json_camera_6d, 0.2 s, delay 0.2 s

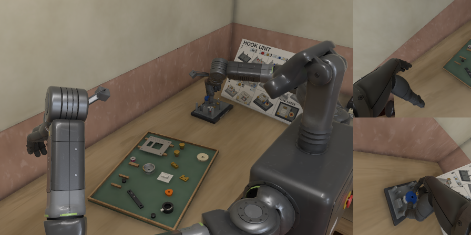R 147 -83 1495, 1 84 55, -7 -55 84, 18, tips 17 24 107, 17 69 108, 7 45 63, -10 42 56, -22 42 51. L -278 97 803, 1 84 55, 78 34 -53, 96, tips 15 12 123, 21 -106 124, 4 -106 125, -13 -107 122, -28 -104 102. Base. Camera 845, -1 -84 -55
{"right": {"position": [0.147, -0.083, 1.495], "rotation": [-0.997, 0.050, -0.051, -0.070, -0.546, 0.835], "gripper": 0.018, "thumb": [0.017, 0.024, 0.107], "index": [0.017, 0.069, 0.108], "middle": [0.007, 0.045, 0.063], "ring": [-0.010, 0.042, 0.056], "little": [-0.022, 0.042, 0.051]}, "left": {"position": [-0.278, 0.097, 0.803], "rotation": [0.629, -0.434, 0.644, 0.777, 0.338, -0.531], "gripper": 0.096, "thumb": [0.015, 0.012, 0.123], "index": [0.021, -0.106, 0.124], "middle": [0.004, -0.106, 0.125], "ring": [-0.013, -0.107, 0.122], "little": [-0.028, -0.104, 0.102]}, "base": [0.000, 0.000, 0.000]}

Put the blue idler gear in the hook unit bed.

{"right": {"position": [0.177, -0.082, 1.544], "rotation": [-1.000, 0.017, -0.010, -0.018, -0.552, 0.833], "gripper": 0.003, "thumb": [0.018, 0.028, 0.105], "index": [0.018, 0.063, 0.106], "middle": [0.007, 0.044, 0.063], "ring": [-0.010, 0.042, 0.056], "little": [-0.021, 0.041, 0.052]}, "left": {"position": [-0.278, 0.098, 0.803], "rotation": [0.629, -0.433, 0.645, 0.777, 0.338, -0.531], "gripper": 0.096, "thumb": [0.015, 0.012, 0.123], "index": [0.021, -0.106, 0.124], "middle": [0.004, -0.106, 0.125], "ring": [-0.013, -0.107, 0.122], "little": [-0.028, -0.104, 0.102]}, "base": [0.000, 0.000, 0.000]}
